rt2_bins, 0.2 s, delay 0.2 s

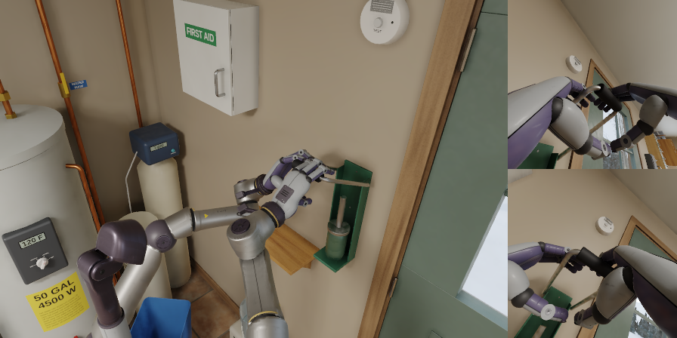R 477 -217 1449, 88 -29 -38, 36 -13 93, 85, tips 17 1 137, 27 104 138, 5 102 138, -16 102 134. L 499 -185 1438, -25 -97 9, -39 2 -92, 85, tips 17 -1 137, 27 -104 138, 5 -102 138, -16 -102 134. Camera -270 -483 1988, 72 44 -53, 52 -86 0

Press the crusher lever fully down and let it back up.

0 128 128 128 128 128 128 88 128 128 128 128 127 128 128 128 128 128 128 128 127 128 125 128 125 129 75 128 128 128 128 129 128 128 128 128 128 128 128
